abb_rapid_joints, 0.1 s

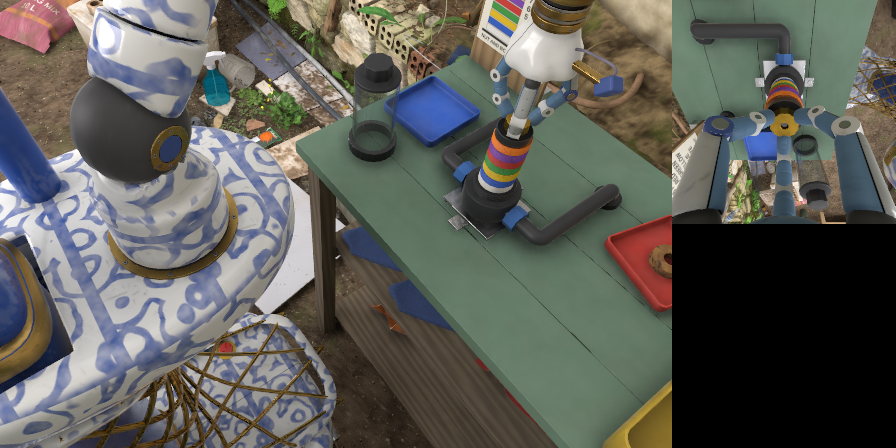R joints -21 37 -51 98 32 61 168, 513 -135 993, 0 -1 -100, -87 49 0, 25, tips 0 -20 145, 18 10 145, -18 10 145. Torso joints 559. Base. Camera 9 -431 1499, 33 47 -82, 83 -56 0
MoveAbsJ [-20.5,36.9,-51.3,98.1,32.0,60.6,168.1], vmax, fine, tool0;
g_MoveTo 25.3;
Set_thumb [0.0,-20.1,145.1];
Set_index [18.4,10.3,145.2];
Set_middle [-17.9,10.4,145.3];
Set_torso [559.2];
Set_base [0.0,0.0,0.0];

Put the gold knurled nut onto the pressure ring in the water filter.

MoveAbsJ [-20.7,36.8,-51.3,98.2,32.0,60.7,168.1], vmax, fine, tool0;
g_MoveTo 25.6;
Set_thumb [0.0,-20.5,144.9];
Set_index [19.4,11.3,145.2];
Set_middle [-19.0,10.4,145.3];
Set_base [0.0,0.1,0.0];
